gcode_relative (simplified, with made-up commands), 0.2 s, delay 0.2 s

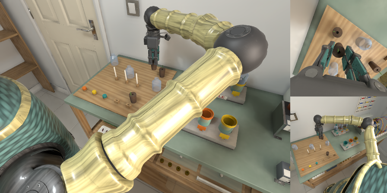R 779 17 137, 1 0 -100, -92 -39 -1, 34. Camera 120 -429 627, 56 45 -70, 59 -81 -5

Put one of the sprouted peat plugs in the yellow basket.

G91 G1 X-14.9 Y-44.8 Z3.6 A0.4 B0.3 C-4.6 S31.0
